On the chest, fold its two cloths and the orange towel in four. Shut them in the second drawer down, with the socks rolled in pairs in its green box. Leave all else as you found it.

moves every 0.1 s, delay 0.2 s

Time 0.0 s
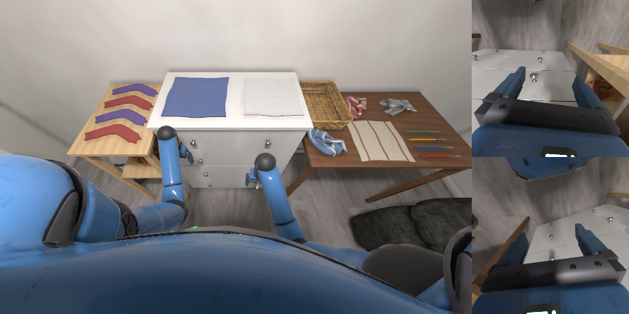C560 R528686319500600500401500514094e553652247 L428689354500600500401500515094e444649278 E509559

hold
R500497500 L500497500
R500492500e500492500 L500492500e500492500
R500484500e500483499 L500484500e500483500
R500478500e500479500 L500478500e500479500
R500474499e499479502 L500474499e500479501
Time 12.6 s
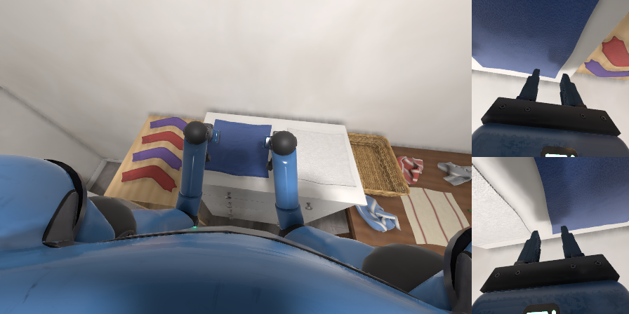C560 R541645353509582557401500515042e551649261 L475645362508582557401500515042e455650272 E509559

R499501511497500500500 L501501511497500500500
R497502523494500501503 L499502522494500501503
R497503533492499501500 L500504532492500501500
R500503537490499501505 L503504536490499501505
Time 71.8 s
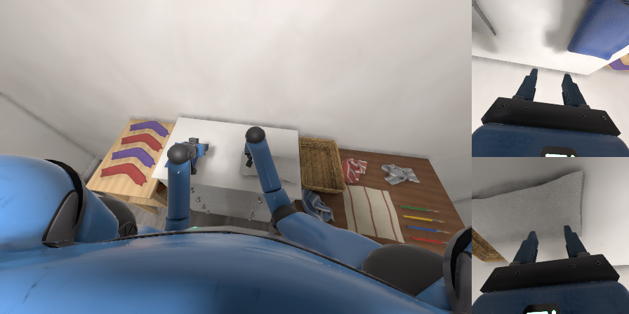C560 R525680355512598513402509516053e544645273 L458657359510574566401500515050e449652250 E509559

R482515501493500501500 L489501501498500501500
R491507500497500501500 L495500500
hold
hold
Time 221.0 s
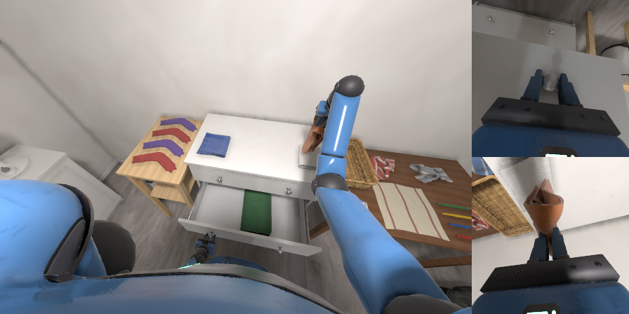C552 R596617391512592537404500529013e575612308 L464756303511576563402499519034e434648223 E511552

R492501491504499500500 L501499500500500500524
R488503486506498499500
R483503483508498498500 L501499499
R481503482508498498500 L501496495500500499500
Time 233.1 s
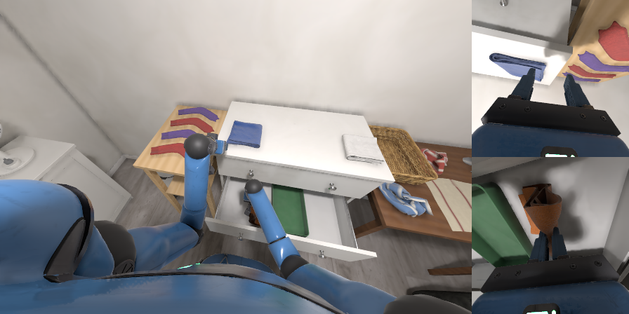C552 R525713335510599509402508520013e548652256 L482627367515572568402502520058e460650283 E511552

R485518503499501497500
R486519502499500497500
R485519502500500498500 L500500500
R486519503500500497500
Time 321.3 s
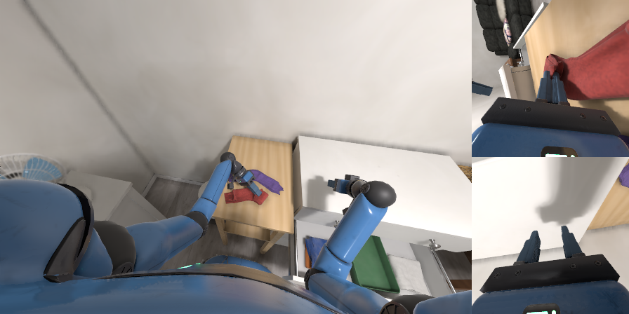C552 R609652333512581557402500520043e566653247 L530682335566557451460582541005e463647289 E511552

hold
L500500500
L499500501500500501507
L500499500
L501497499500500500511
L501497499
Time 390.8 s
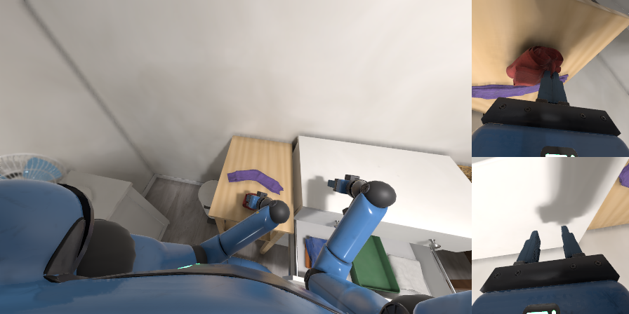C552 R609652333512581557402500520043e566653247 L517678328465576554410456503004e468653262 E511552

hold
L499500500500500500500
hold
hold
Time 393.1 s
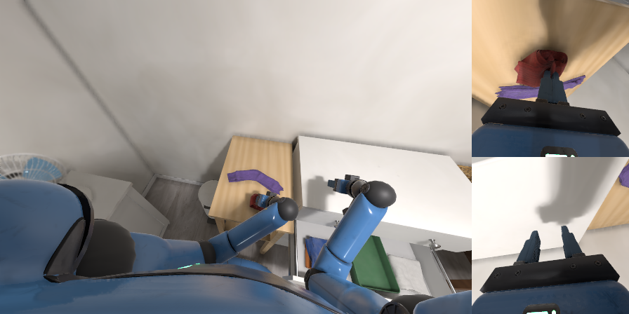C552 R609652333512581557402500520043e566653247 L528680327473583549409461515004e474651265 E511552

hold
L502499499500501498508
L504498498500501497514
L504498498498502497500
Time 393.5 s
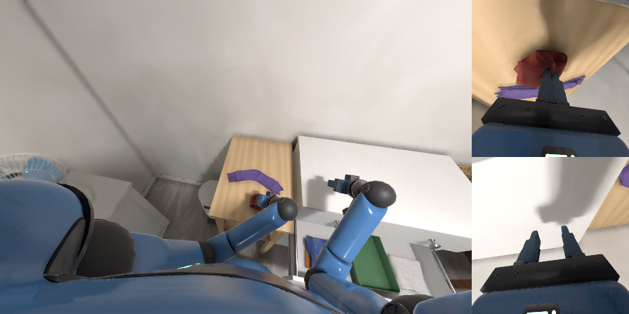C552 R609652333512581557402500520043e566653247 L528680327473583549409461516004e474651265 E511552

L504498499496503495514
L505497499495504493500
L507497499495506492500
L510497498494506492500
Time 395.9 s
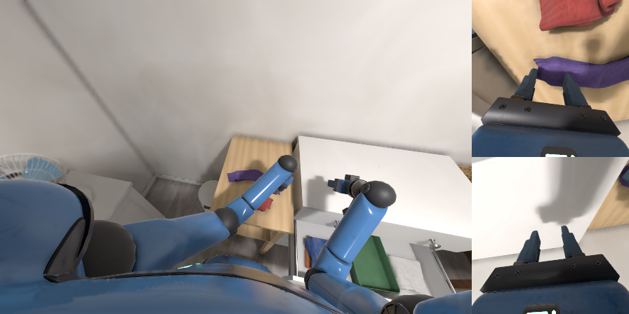C552 R609652333512581557402500520043e566653247 L554683348505599513424495564053e491638289 E511552

L500507499498500502500
L500512499496500504500
L500509500497500503500
L500505500
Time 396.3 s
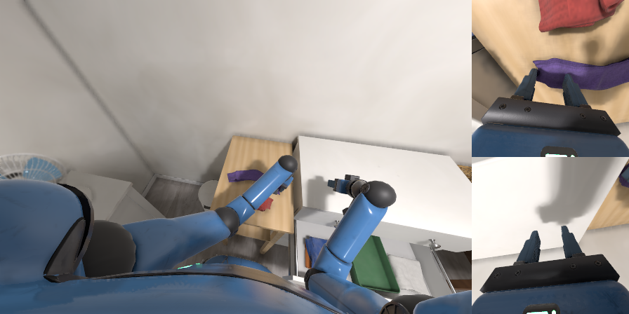C552 R609652333512581557402500520043e566653247 L554685348502599511424495564053e492637289 E511552

L500503499
L499503499
L499503500
L500503500
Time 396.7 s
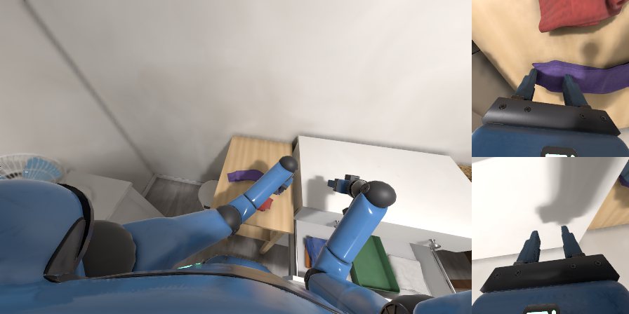C552 R609652333512581557402500520043e566653247 L554688347500600509424495564053e493636290 E511552

L500504500
L500504500500500500495
hold
hold
L499503500
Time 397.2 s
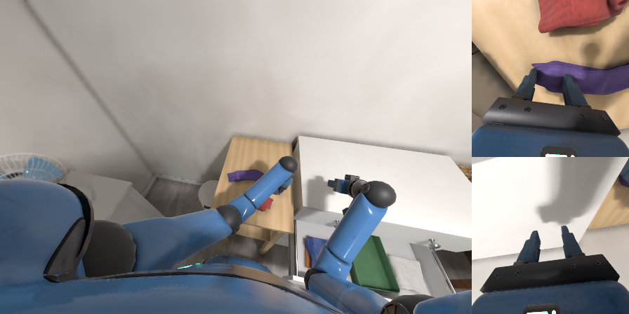C552 R609652333512581557402500520043e566653248 L554688348501600509424495565053e493636291 E511552

L499503500500500501494
L498503501
L497503502501500501495
L497503502
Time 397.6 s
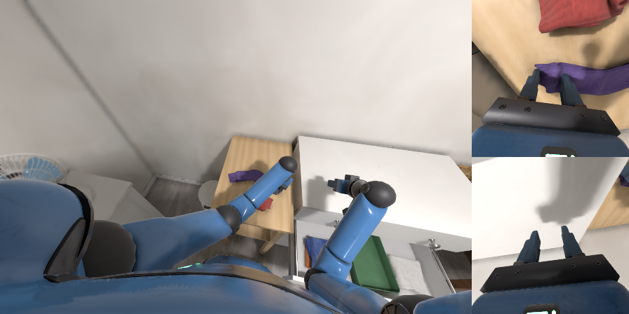C552 R609652333512581557402500520043e566653247 L554688348501600508424495565042e493636291 E511552

L497502502501500501494
L496503502
L496503502501500501495
L496503502
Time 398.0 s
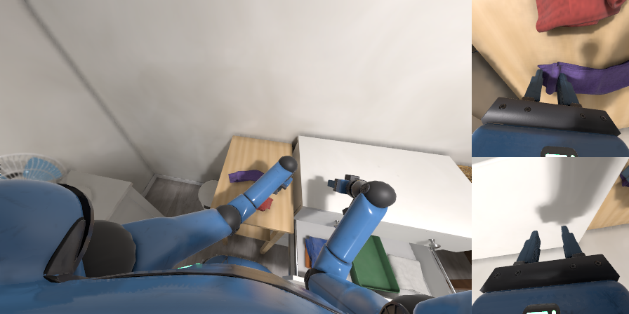C552 R609652333512581557402500520043e566653247 L553688348500600509424494564031e493636291 E511552

L497503502501500501494
L497503503501500502500
L497503502501500502495
L497503502
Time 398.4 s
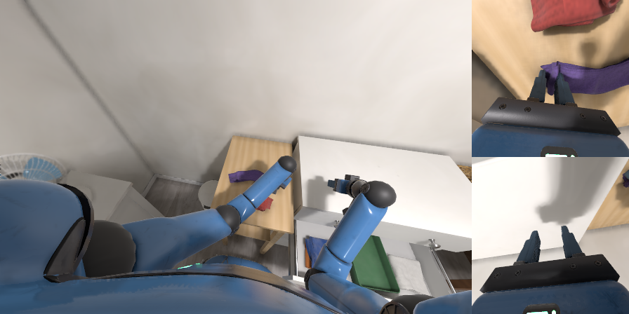C552 R609652333512581557402500520043e566653247 L552688349499599511424492564021e493636291 E511552

L497503502501500501492
L496503502501500501492
L497503502
hold
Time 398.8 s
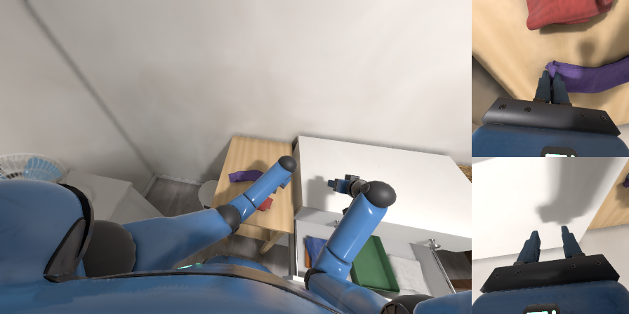C552 R609652333512581557402500520043e566653247 L551688350497599512424490564008e493636291 E511552

L498503501
hold
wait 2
L499498500498500497500
L498495500496500494500
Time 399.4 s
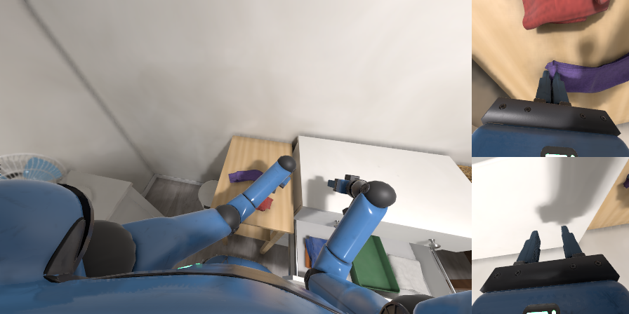C552 R609652333512581557402500520043e566653247 L550688351497599512424490564008e492636291 E511552

L497491501494500490500
L497488502493500487500
L496488503491501487500
L495488503490501487500
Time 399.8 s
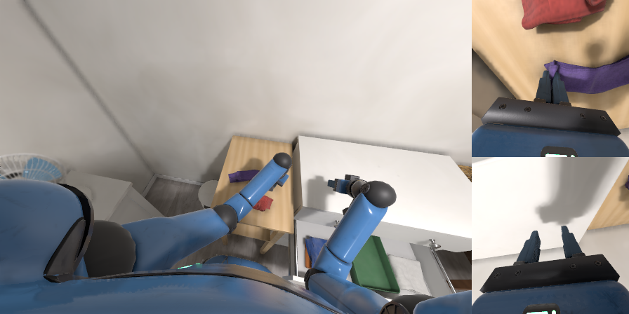C552 R609652333512581557402500520043e566653247 L549686350506600506423500564008e489637291 E511552

L495490504489502487500
L495493505489502488500
L494494506489501488500
L493495506489501488500
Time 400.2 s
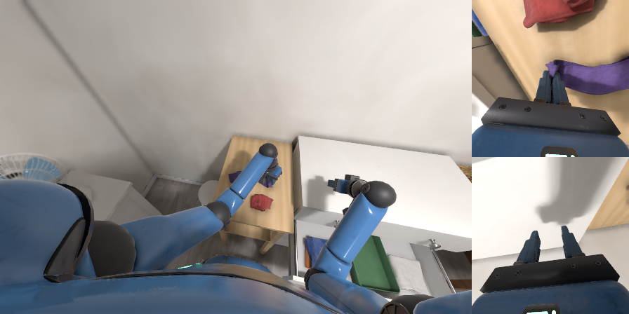C552 R609652333512581557402500520043e566653247 L547681352528595489428528564008e482638297 E511552

L493496506489502488500
L493497506489502488500
L492498507489501488500
L491499508489501488500
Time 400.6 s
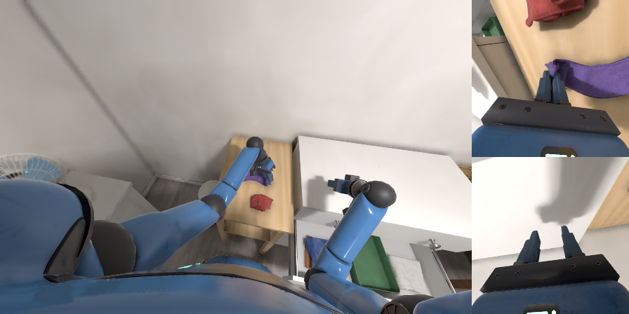C552 R609652333512581557402500520043e566653247 L545679355542587475435548559008e479636301 E511552

L490502508489501488500
L490504508489501489500
L490506508490501491500
L491507507492501493500
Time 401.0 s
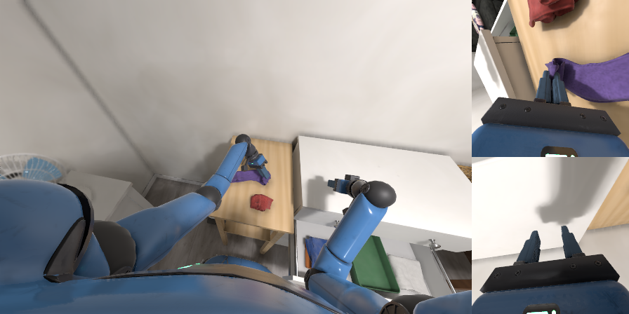C552 R609652333512581557402500520043e566653247 L540679358558570459449571549007e474631311 E511552

L494508505494500495500
L496506504496500497500
L498503502
hold
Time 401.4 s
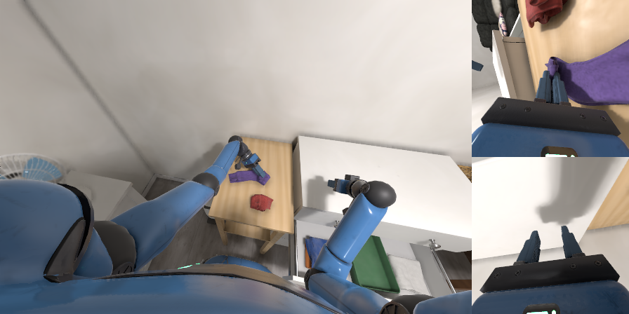C552 R609652333512581557402500520043e566653247 L537682361564558451457581540007e474623319 E511552

hold
hold
L501497499501499500509
L501494498502498501511
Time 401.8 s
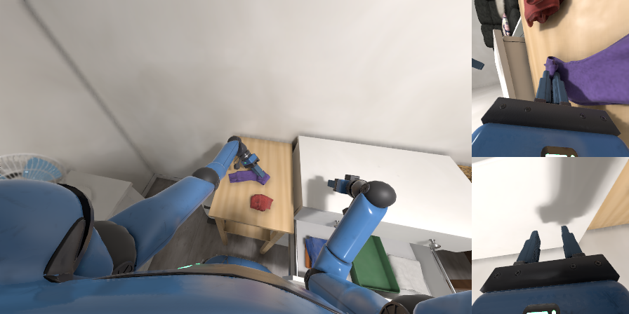C552 R609652333512581557402500520043e566653247 L537683362565558450458582540007e474622320 E511552

L499495499503498503500
L497498501504499504500
L494499504506500505500
L491501507508500507500
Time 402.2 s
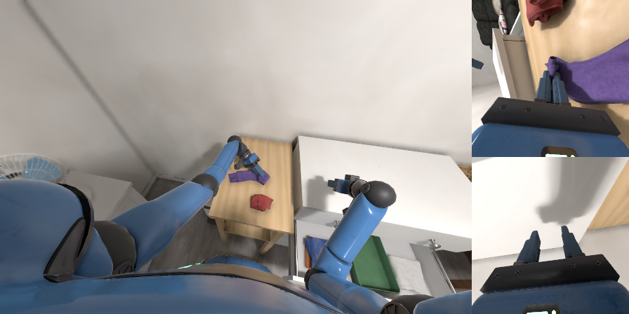C552 R609652333512581557402500520043e566653247 L537681361564561453455579541007e473627316 E511552

L490500509508499509500
L489499509508499510500
L489498508510499510500
L490496508511499511512
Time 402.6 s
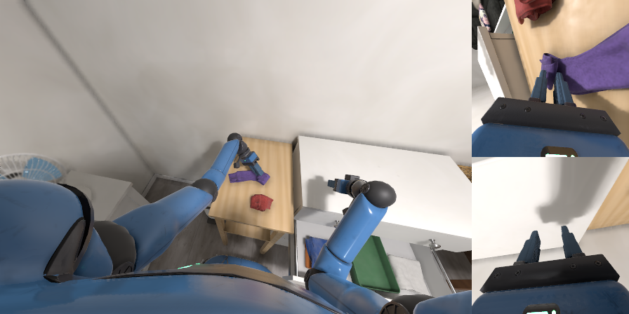C552 R609652333512581557402500520043e566653247 L533681364558572461447569549018e472630313 E511552

L492491506511498511500
L495487503512498511532
L501487498512499512500
L507488494512499513538
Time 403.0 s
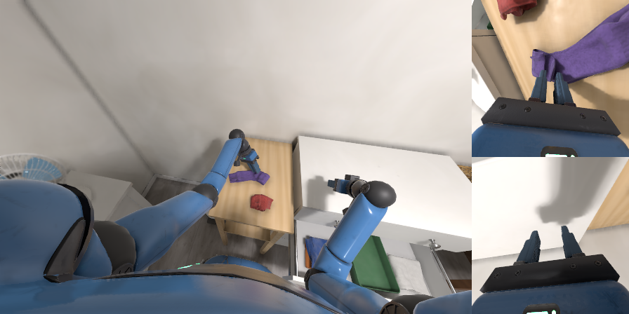C552 R609652333512581557402500520043e566653247 L528678368544587477434548558021e473634307 E511552

L511494491512498513500
L513500490511498513519
L512506491510498513500
L510509492510498512500
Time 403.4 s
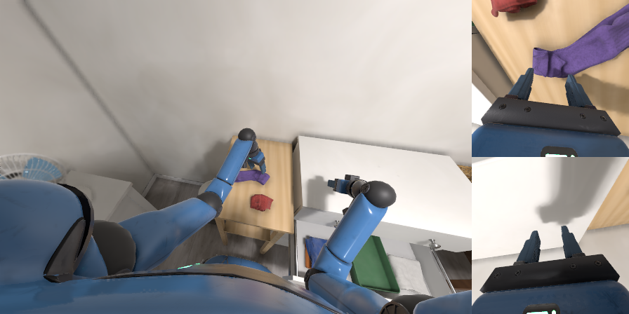C552 R609652333512581557402500520043e566653247 L531674366528596493427526563066e477637302 E511552

L507511495509498511500
L504510497507499509500
L501506498504499505500
L500502499502500501503
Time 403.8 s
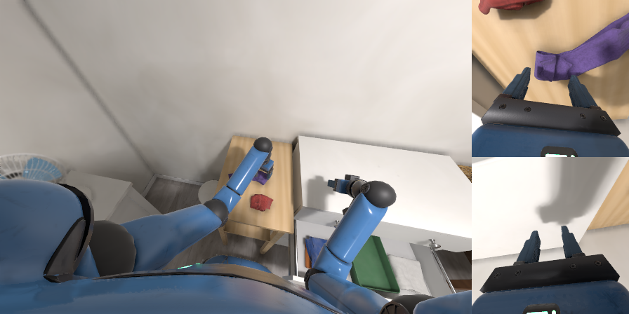C552 R609652333512581557402500520043e566653247 L536678362508599510422500562076e483638295 E511552

L500500500500500500500
hold
hold
hold
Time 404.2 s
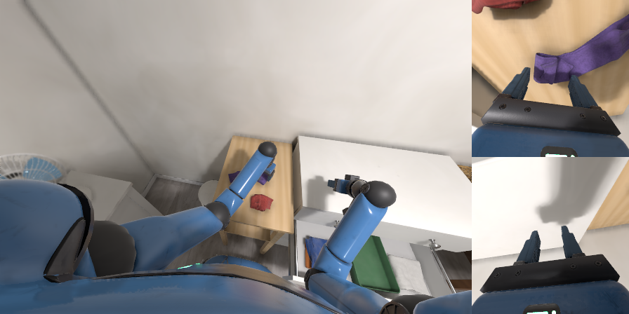C552 R609652333512581557402500520043e566653247 L536680362505599512421496562079e484638294 E511552

L502501498500500500485
L505503496500500502500
L506505495501500503477
L505506496501500503500
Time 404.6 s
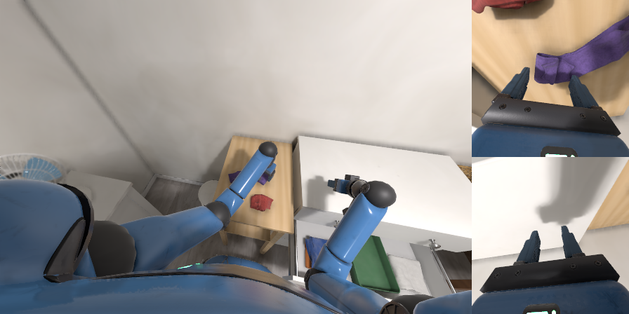C552 R609652333512581557402500520043e566653247 L536680362504599512421496562079e484638294 E511552

L503509497500500503492
L502511499
L501510500500500501500
L500506500
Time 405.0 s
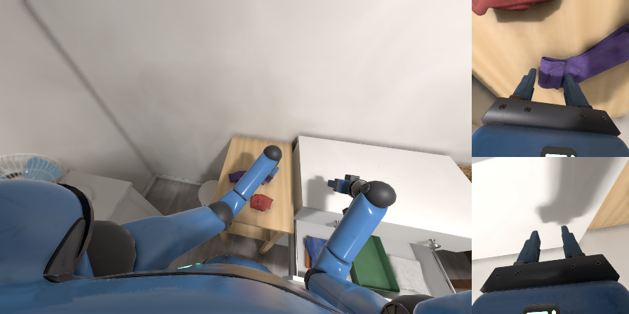C552 R609652333512581557402500520043e566653247 L538684360500599512422492562055e486638294 E511552

L500503500
L500503499
L500503499
L500502500
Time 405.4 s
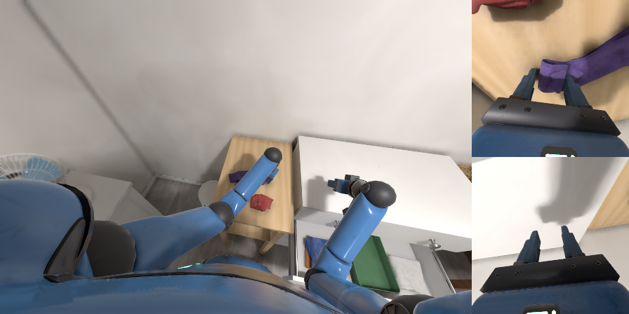C552 R609652333512581557402500520043e566653247 L539686360499599512422491562055e486638294 E511552

L500502500
L500502500
L500503500500500500494
L500503500
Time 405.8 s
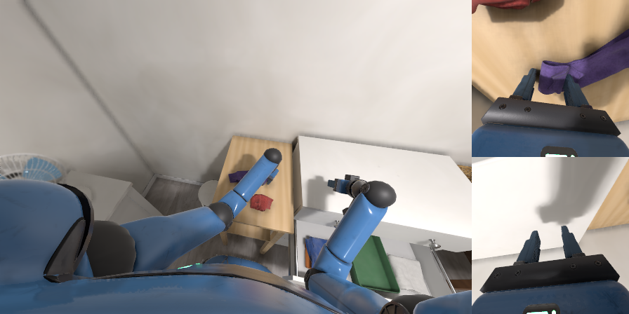C552 R609652333512581557402500520043e566653247 L539688360499599512422491562055e486638294 E511552

L500503500
hold
L499503500500500500495
L498503501500500501500
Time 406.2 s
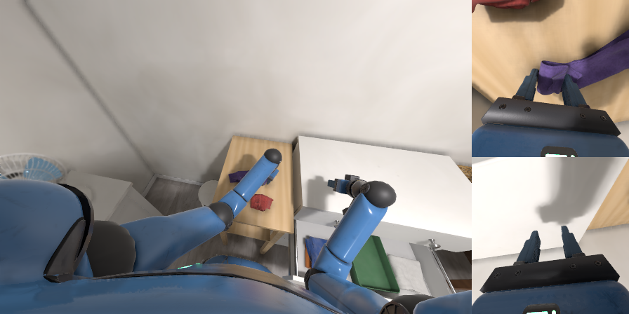C552 R609652333512581557402500520043e566653248 L539688360499599513422491562050e486638294 E511552

L497503502500500501490
L497503502501500501490
L497503501501500501497
L497503502501500501500
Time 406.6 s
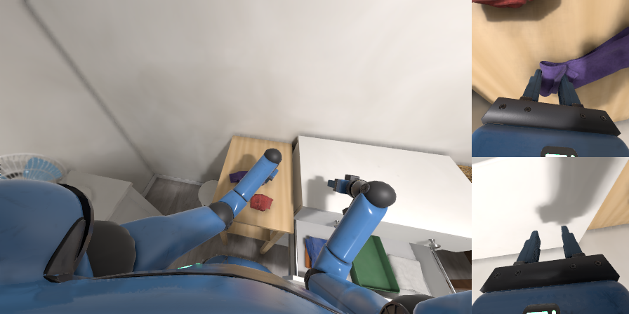C552 R609652333512581557402500520043e566653247 L538688361498599513422490562035e486637294 E511552

L497502502501500501493
L496503503501499502500
L497503502500499501496
L496502502501500501500
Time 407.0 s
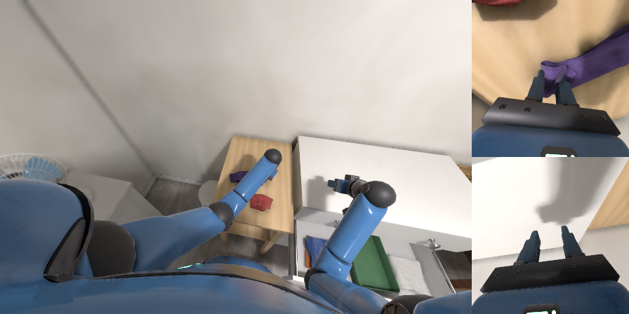C552 R609652333512581557402500520043e566653247 L537688362496599515422487561025e486638294 E511552

L496502502501500501493
L497503502501500501500
L497503502501500501492
L497502502501500502492
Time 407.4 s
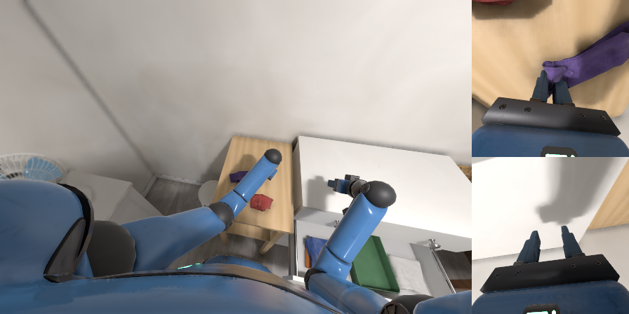C552 R609652333512581557402500520043e566653247 L536688362494598516422485561016e486638294 E511552

L498503501500500501495
L498503501500500500495
hold
hold
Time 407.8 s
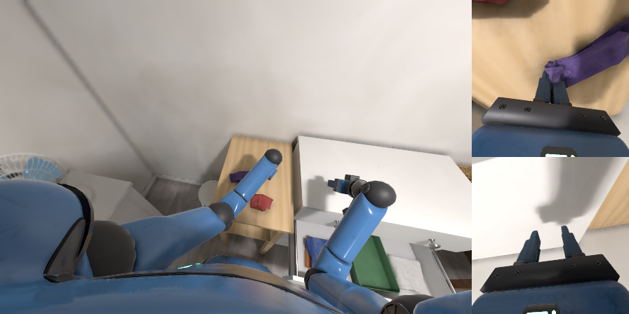C552 R609652333512581557402500520043e566653247 L535688363492598518422483561009e486638294 E511552

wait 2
L499498501498500497500
L498496501496499494500
L498494501493498491500
L498491501491498488500
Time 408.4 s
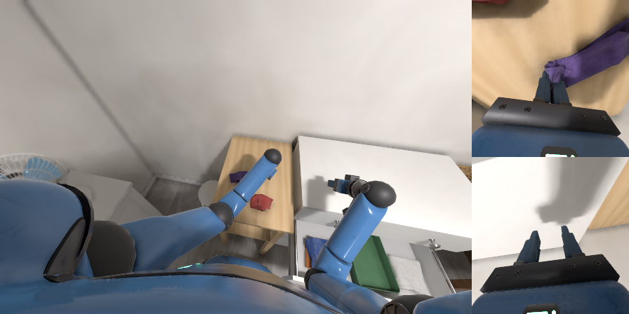C552 R609652333512581557402500520043e566653247 L535687363494598517422485561009e486638294 E511552

L498489501491498487500
L498491501491498487500
L498492501491497486500
L497493501492496486500
